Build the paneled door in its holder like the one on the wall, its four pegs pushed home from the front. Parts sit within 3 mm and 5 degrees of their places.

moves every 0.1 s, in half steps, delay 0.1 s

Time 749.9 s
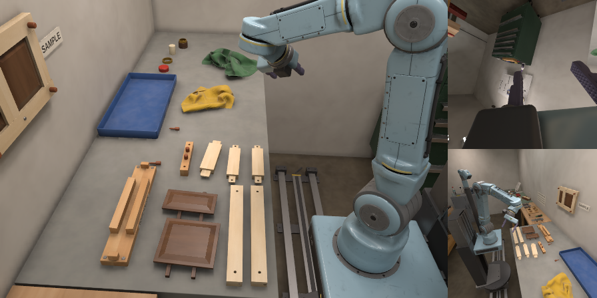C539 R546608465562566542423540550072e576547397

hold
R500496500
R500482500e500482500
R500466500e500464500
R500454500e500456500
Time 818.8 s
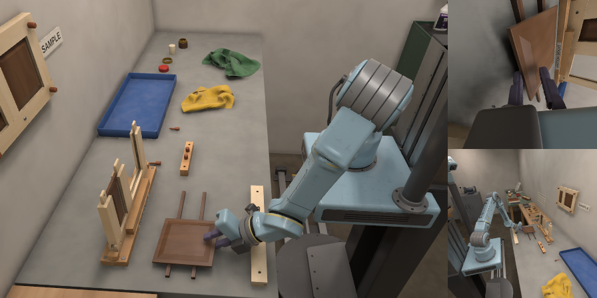C539 R490682381422561509439421507026e557573379

hold
R500500500500500500474
hold
hold
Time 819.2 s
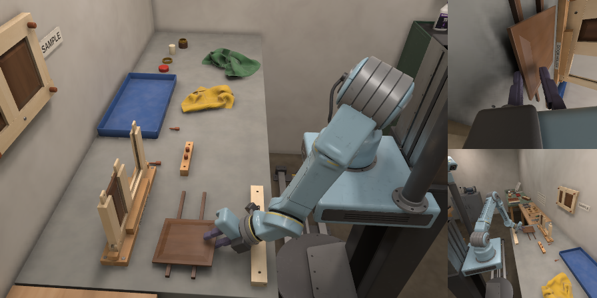C539 R490682381422561509439421507019e557573379

hold
hold
hold
hold
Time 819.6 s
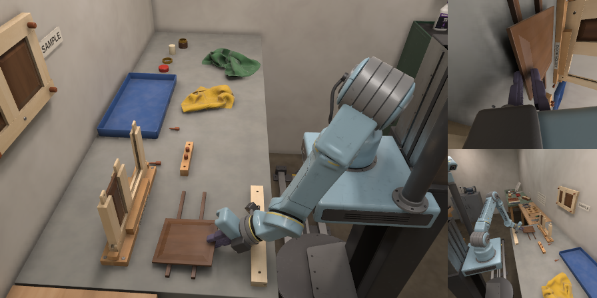C539 R490682381421560510440420507012e558573378

hold
hold
R497488500
R493468500
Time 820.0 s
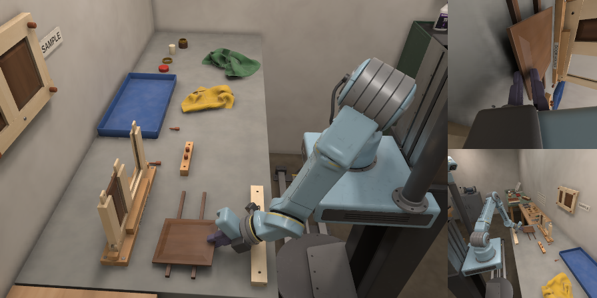C539 R490680381420560510441420507011e558572379

R487452502
R482444503
R480434502492500496500
R480430502483500493500
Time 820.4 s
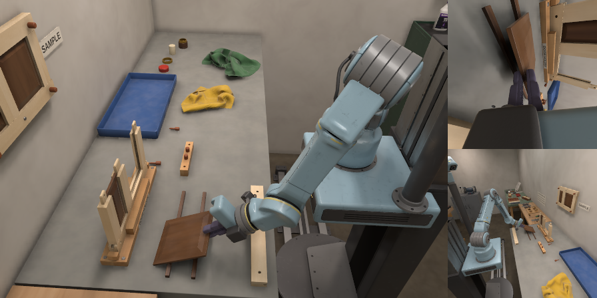C539 R486668381421560509440420508006e560562386

R480430507468498486500
R479428515457496482500
R472430526460494482500
R466432532467492482500e471444617
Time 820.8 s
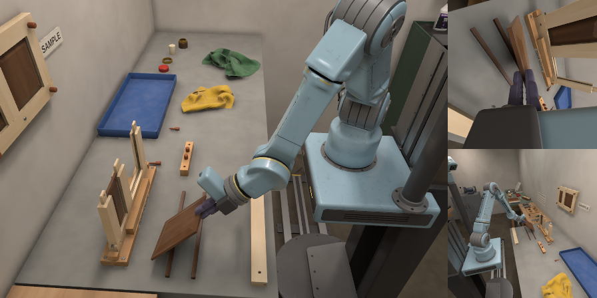C539 R482655383428569492432431524005e556550402

R461434538474490482500e481454610
R457430546483490480500e488462605
R453424551492490479500
R452420552500488476500
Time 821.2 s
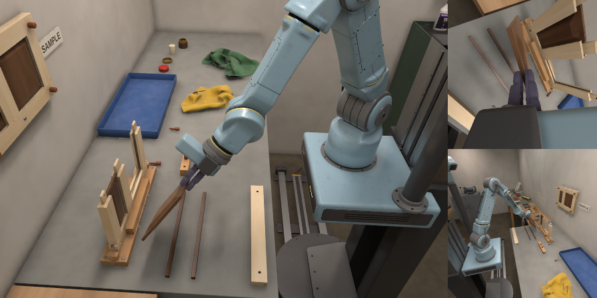C539 R473640391440576475421447529005e551539426

R453422551505488476500
R453426551511490477500
R454426553515492477500
R457428553517492475500
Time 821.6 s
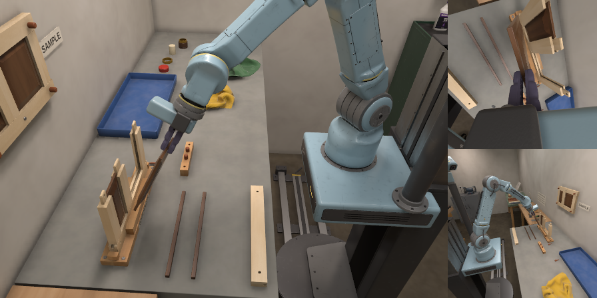C539 R461621404459588476409463518005e551536438

R456426554517492475500
R457426553516494474500
R459430549516496474500
R458438545515496477500
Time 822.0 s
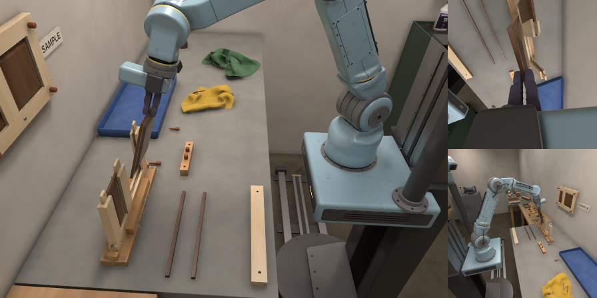C539 R452605416478597487403479509005e542540440

R458444538514496478500
R457458529509498479500
R451478518507498483500
R450496506504498485500
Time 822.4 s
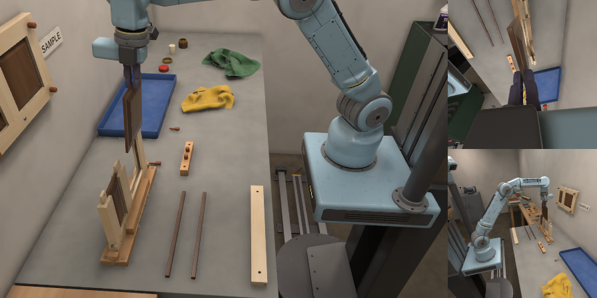C539 R442597423493600494400494505005e526551439

R458502501502500489500
R470506500500500493500
hold
R497500500
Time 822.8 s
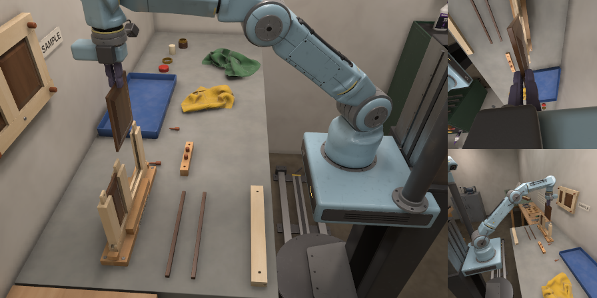C539 R436598423500600495400500504005e515563439

hold
hold
R497508500499500498500
R497514500
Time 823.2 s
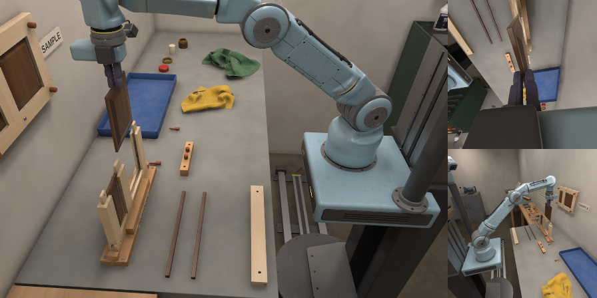C539 R435598423500600495400500504005e515563439

R497516500497500500500
R500514500
R501510504500500500500
R501506504502500499500
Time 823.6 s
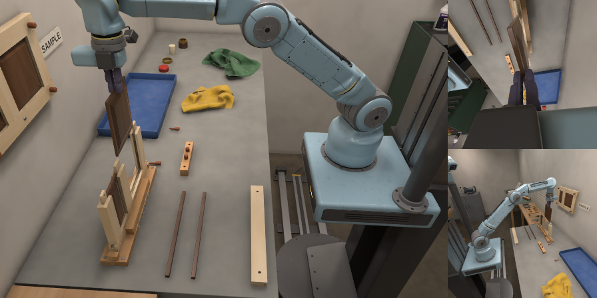C539 R435602423500600494400500504005e515563439

R500504500504500499500
R499504496506500501500
R500506493506500501500
R501508494504500499500
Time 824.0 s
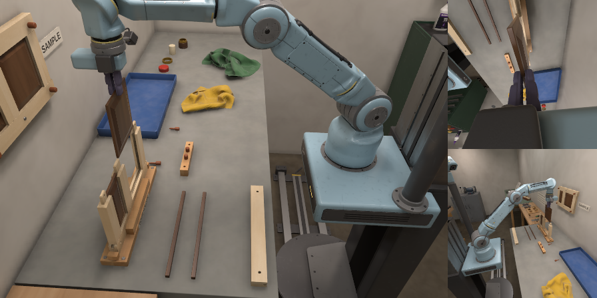C539 R435603422500600497400500504005e515563438

R501516494
R499522496502500499500
R500514497
R500504500
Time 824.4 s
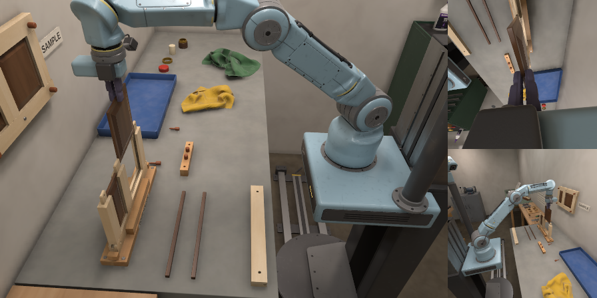C539 R435606422501600499400501504005e515564437

hold
hold
R500502500
R501504502500500503500
R503506500
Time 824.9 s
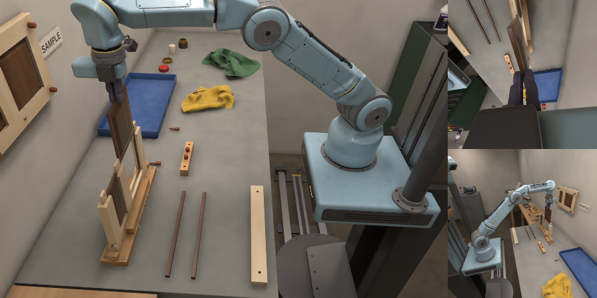C539 R435607422501600499400501505005e516563437

R502508499
R499512498
R500512500
R501506502
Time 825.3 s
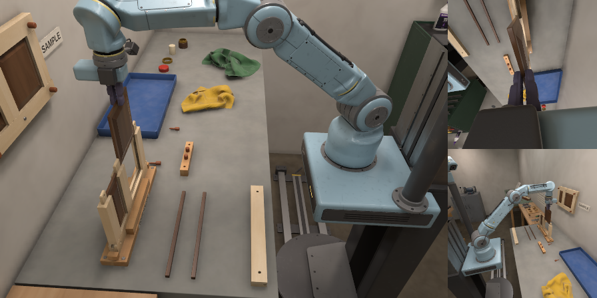C539 R435609422500600498400500505005e516562437

hold
R500500500
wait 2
R500502500502500499500
R500506500
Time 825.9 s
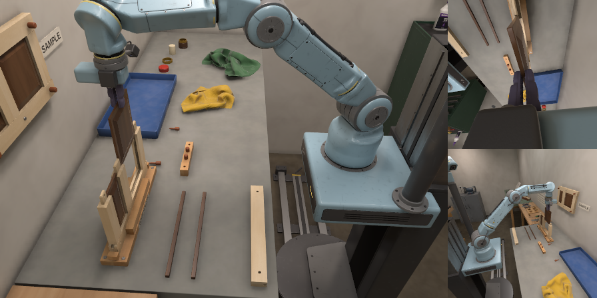C539 R435610422500600499400500505005e516563437

R500510500
R502514499
R502520499
R499528498
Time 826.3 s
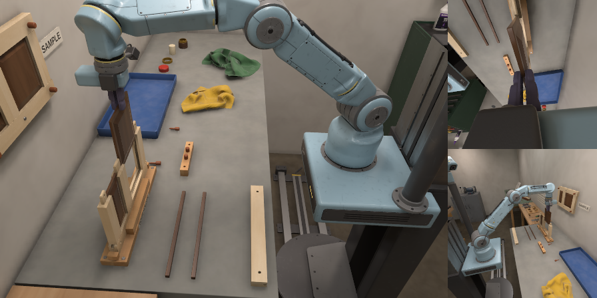C539 R435613422500600499400500505005e516562436

R500546500
R500564500
R500566500
R500562500
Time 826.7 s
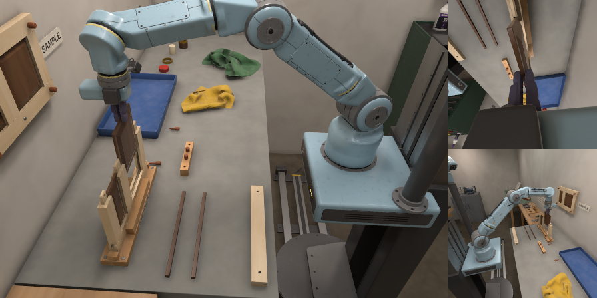C539 R435624421500600499400500505005e515563436

R500558500
R500554500
R500542500
R500528500
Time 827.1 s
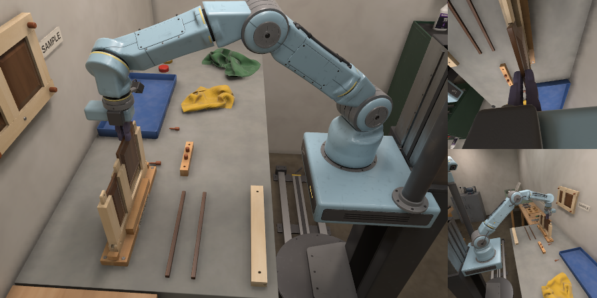C539 R435636421500600499400500505005e514566436

R502524499e496508491
R500524500
R502516499
hold
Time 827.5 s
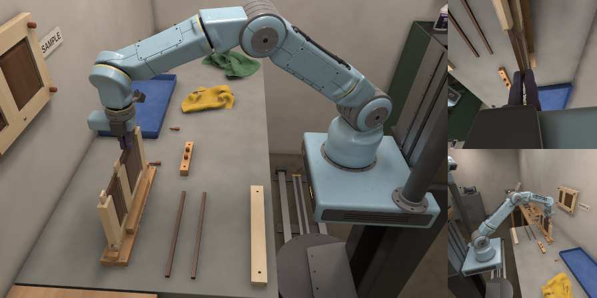C539 R435642421500600499400500505005e513567435

hold
hold
R500504500500500500514
R503502500
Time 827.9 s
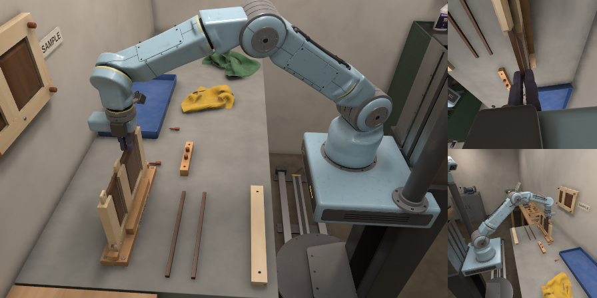C539 R435642421500600499400500505005e513567435

R503494500501500509500
R507482500501500519500
R532468499501500522500
R559466497501500519500
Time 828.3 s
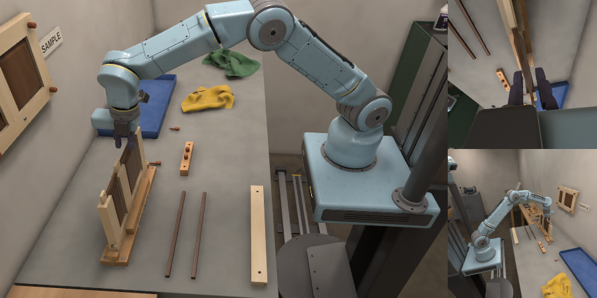C539 R438638421489599500401489505020e520559434

R583492485
R596524475500500500528
R596542470500500493500
R599546466500500493500
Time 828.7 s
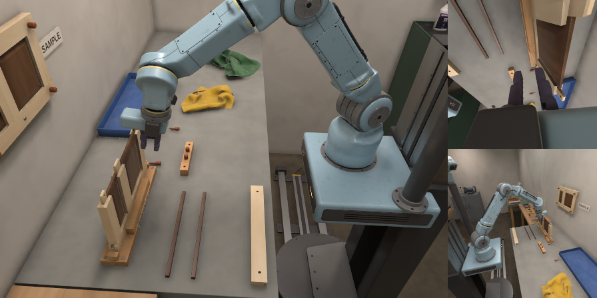C539 R458641417487599500401487505026e533548433

R599548466501500494500
R597546467501500494500e537484476
R595546468498500494500e533488474
R595546468498498494500e528490477
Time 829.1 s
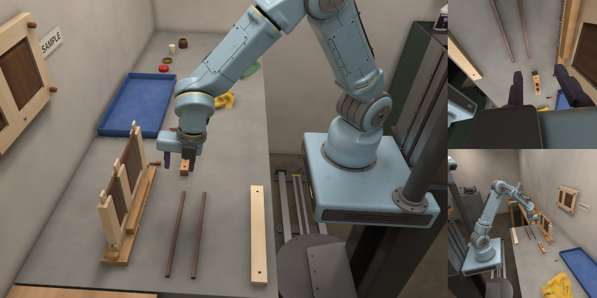C539 R479651409490600500401490505048e541544428

R598548468501498494500
R597548467501500494500
R597548467501500494500
R597546467500500493500
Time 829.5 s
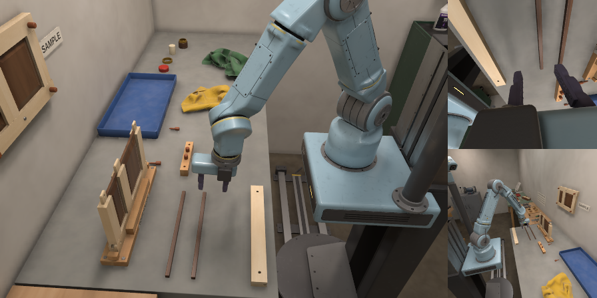C539 R500661403494600500400494505048e547543422

R597546467
R589544470499500496500
R577540474501500494500
R559534479499500496500
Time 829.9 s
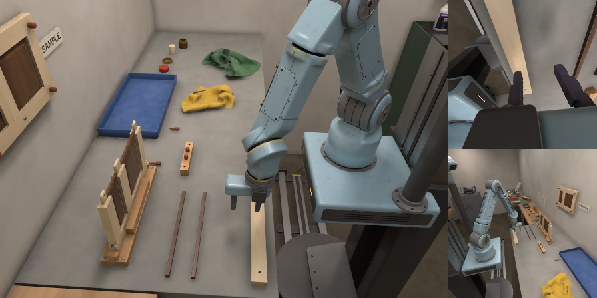C539 R520671396498600500400498505048e550545415

R535530487
R511528495500498497500
R499518498
hold
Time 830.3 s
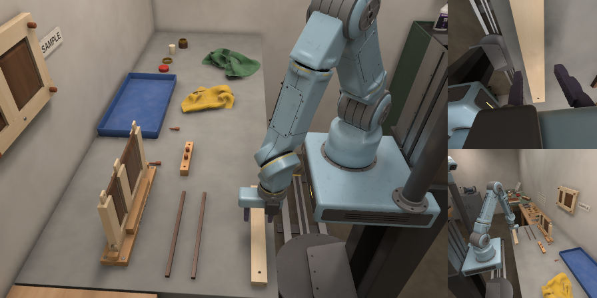C539 R524677394500600500400500504048e547548411

hold
R500504500498502501500
R503512500
R503524500
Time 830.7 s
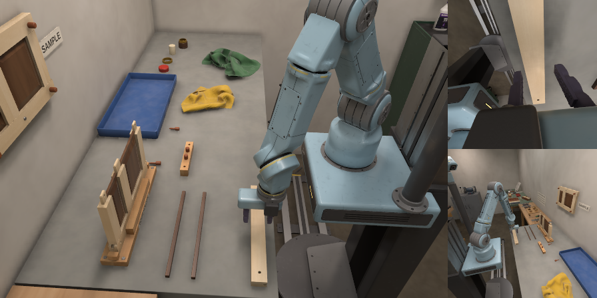C539 R524678394499600500400500505048e547549411

R498530501
R496524501
R496512501
R497506500
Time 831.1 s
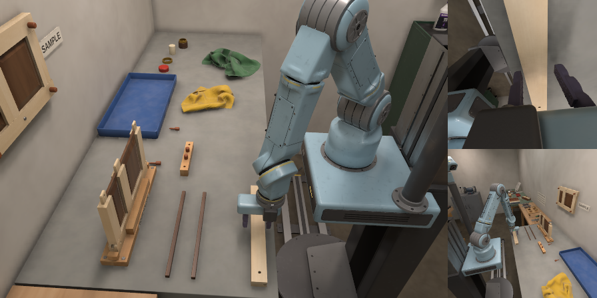C539 R524683395500600500400500505048e543552409

hold
hold
R500500500500500500460
R500500500500500500460
R500500500500500500460
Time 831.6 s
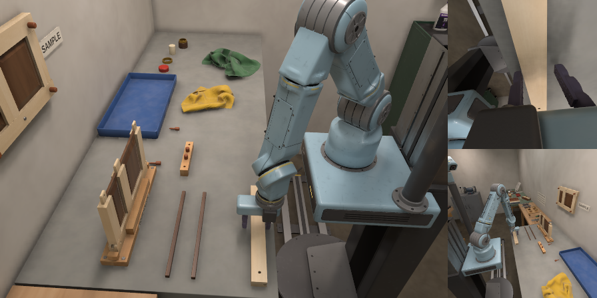C539 R524683395500600500400500505045e542553409

R500500500500500500460
hold
hold
hold
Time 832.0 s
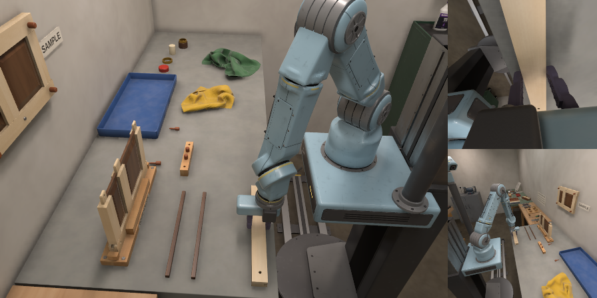C539 R524683395500600500400500505035e542553409

hold
R499482498497500507500
R492462499495500516500
R469450505488502528500
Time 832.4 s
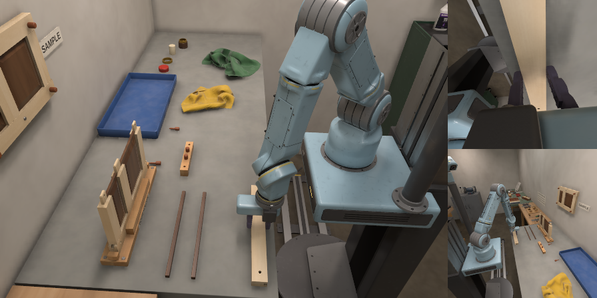C539 R523680394496600498400496505035e546550410

R440446509481504539500
R417446511476504545500
R407444511472506547500
R403446513472510547500e485486548
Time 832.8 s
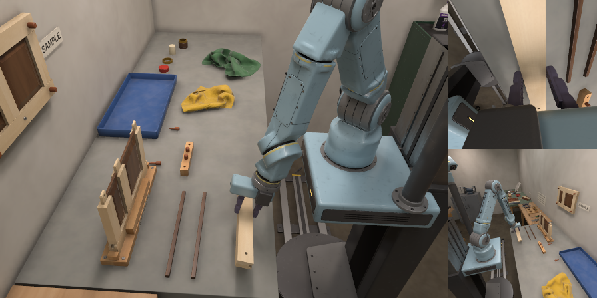C539 R509669396468593484406469510035e550543418

R403444516474512546500
R403444516481514546500
R401444517487516544500
R402444519497516544500
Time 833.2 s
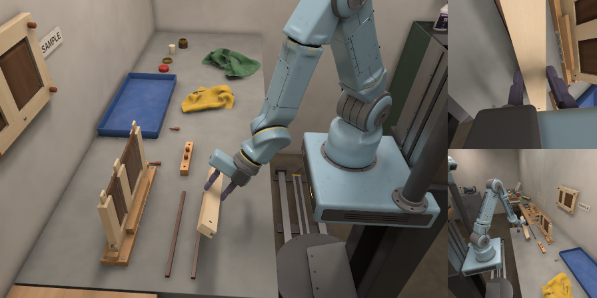C539 R488657399437573475423442526035e547542423

R402442522505516544500
R406442521515516544500
R406444521522516544500
R406444521527514544500
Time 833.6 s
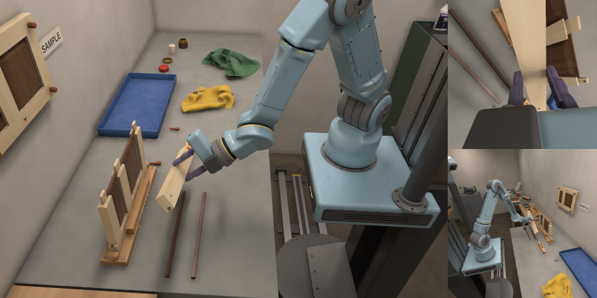C539 R467644404414550487449419529035e547546416

R408444523532510544500
R411446520531508542500
R417454515529506540500
R425476510526504536500
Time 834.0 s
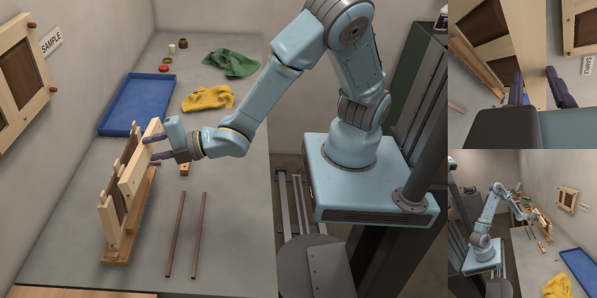C539 R447632409402522502479403512035e543554406

R437496506518502529500
R458510503510502520500
R477514502505500516500
R492510499
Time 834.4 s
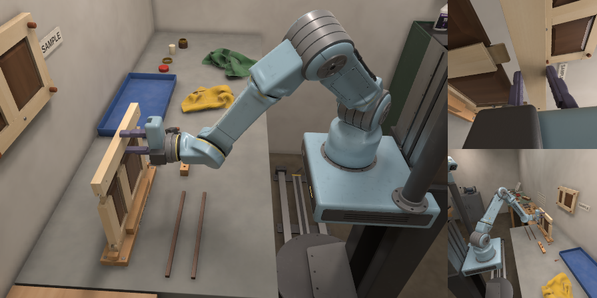C539 R436632410400502505498400501035e535565400

hold
hold
hold
R500504503501502502500
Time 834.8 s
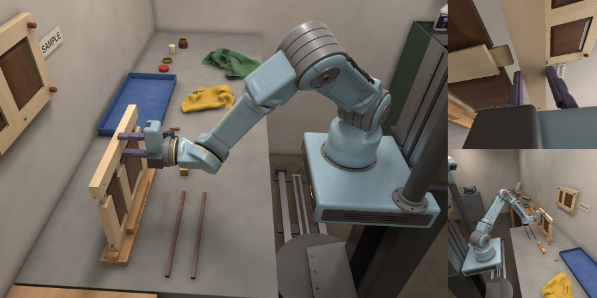C539 R435633410400500504500400500035e534566399

R501510504
R501512502
R501510502
R501510502
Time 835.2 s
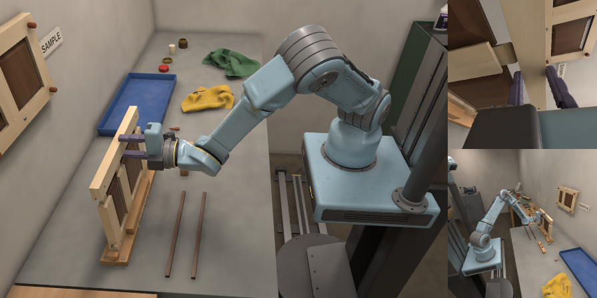C539 R435635411400499505501400500035e534568398

R500512500
R500512500
R500512500
R500514500
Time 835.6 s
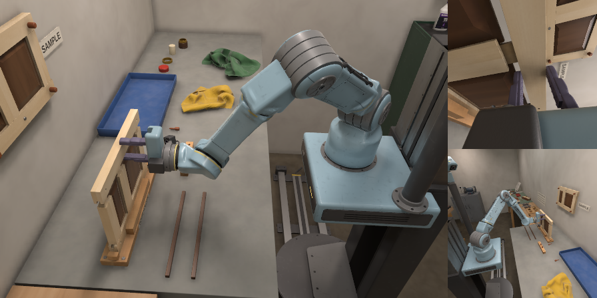C539 R435637411400499505501400500035e532570397

R500514500
R500508500
hold
R500500500
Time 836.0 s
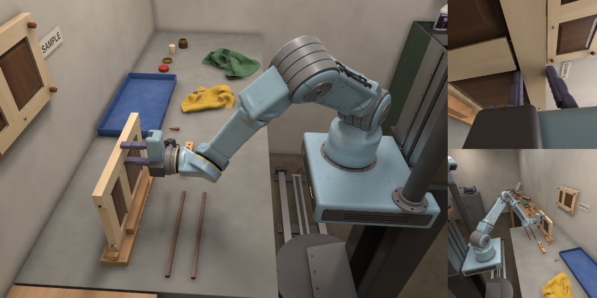C539 R435640411400499505501400500035e532572397

hold
R500500500501500502510
R500500500501500502507
R500500500500500500500
hold
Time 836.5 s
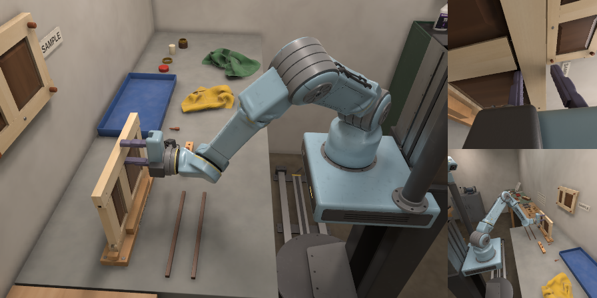C539 R435640411400499505501400499042e532572397

hold
R503504500
R504508499
R504512499
R503514500499500498500
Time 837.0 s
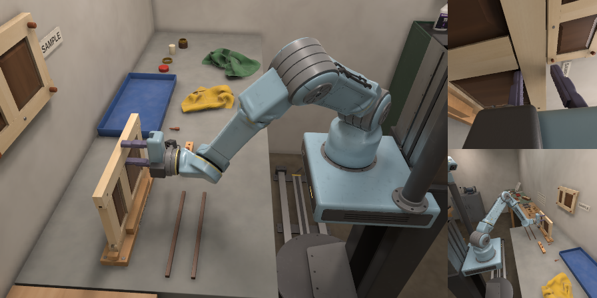C539 R436641411400499505501400499042e531573396

R513508501492504496500
R526502501483508493500e513474511
R537506507472512486500e517462517
R541518522463516480484e516460523
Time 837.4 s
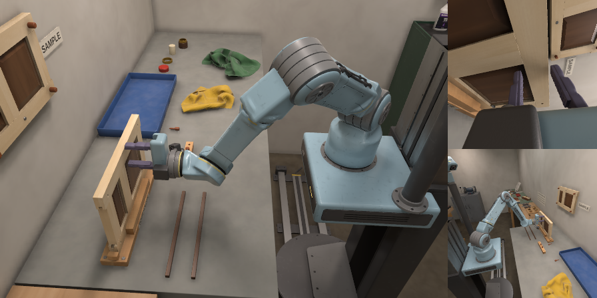C539 R440642411401504509497400509042e533569398

R538530542456520477500e503466532
R529540558454522477500e488472545
R521544564454522477500
R520546565452522475500
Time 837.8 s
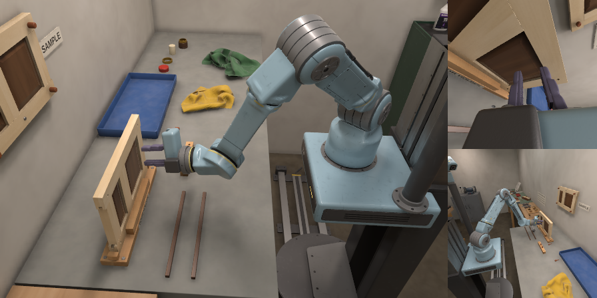C539 R447650421405525519485410542026e532563407

R516546563452522475500
R509544563454522477500
R502544560454520477500
R497542561452520475500
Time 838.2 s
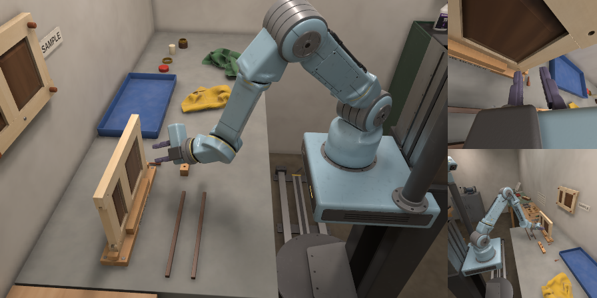C539 R450659435415548521481434573026e525559422

R490542561452522475500
R485542561452522475500
R481540556455520476500
R482536553459518478500
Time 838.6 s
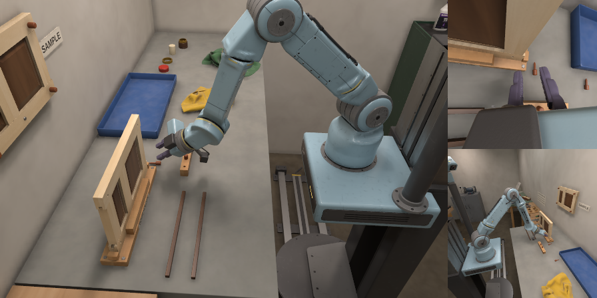C539 R447669448429569512486468594026e518559444

R486534542464516481500
R491532531469514485500
R496526515477508489500
R499520506485506493500
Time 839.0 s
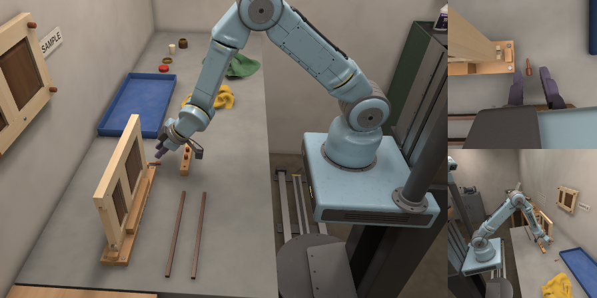C539 R445676456439579501495495600026e513563462

R500510500492504496500
hold
hold
hold
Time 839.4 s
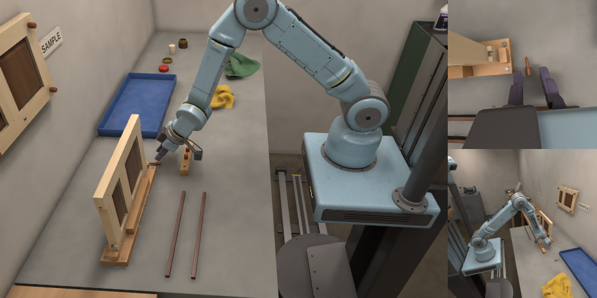C539 R445678456441581498497500600026e513564464

R500510497
R502520496498500501500
R502530499
R500532503
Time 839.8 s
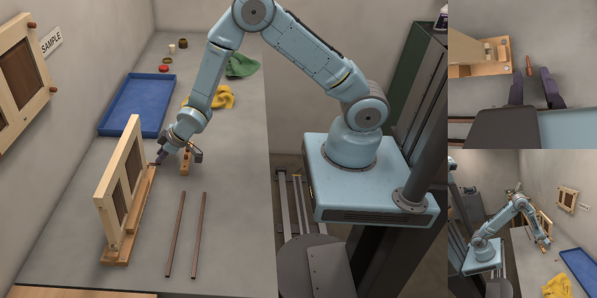C539 R445682456441581498497501600026e511567465

R500524503
R500512503
R501506502
R500502500
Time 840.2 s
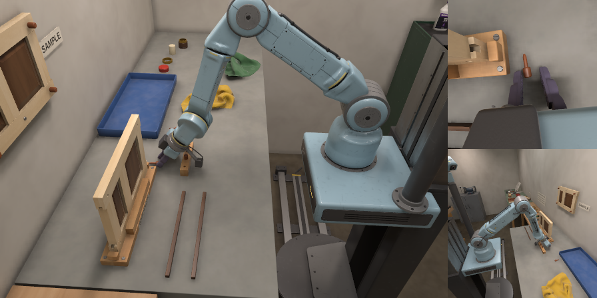C539 R445685456441581498497501600026e509569466

hold
R500500500500500500474
hold
hold
